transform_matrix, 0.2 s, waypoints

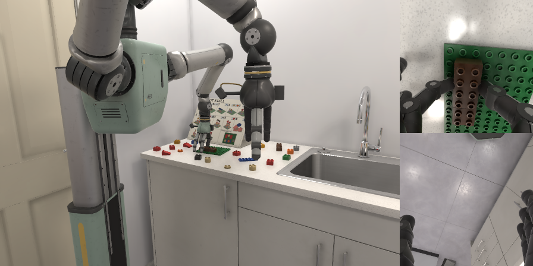R 463 -232 293, 0 0 -100, 0 100 0, 126, tips 0 -75 145, 23 74 147, 0 74 147, -23 74 147. L 157 674 28, -2 -2 -100, 34 94 -2, 24, tips 0 22 144, 23 -77 145, 0 -20 146, -23 -77 145. Base. Camera 476 -904 468, -21 95 -22, 98 21 -3
right matrix: -1.000 0.001 -0.002 0.463 0.001 1.000 0.000 -0.232 0.002 0.000 -1.000 0.293; gripper: 0.126; thumb: 0.000 -0.075 0.145; index: 0.023 0.074 0.147; middle: 0.000 0.074 0.147; ring: -0.023 0.074 0.147
left matrix: -0.940 0.339 -0.018 0.157 0.340 0.940 -0.018 0.674 0.011 -0.023 -1.000 0.028; gripper: 0.024; thumb: 0.000 0.022 0.144; index: 0.023 -0.077 0.145; middle: 0.000 -0.020 0.146; ring: -0.023 -0.077 0.145
base: 0.000 0.000 0.000

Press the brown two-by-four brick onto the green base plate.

right matrix: -1.000 0.001 -0.003 0.463 0.001 1.000 0.000 -0.231 0.003 0.000 -1.000 0.293
left matrix: -0.941 0.339 -0.019 0.157 0.339 0.941 -0.021 0.674 0.011 -0.026 -1.000 0.027; gripper: 0.026; thumb: 0.000 0.023 0.144; index: 0.023 -0.078 0.145; middle: 0.000 -0.021 0.146; ring: -0.023 -0.078 0.145
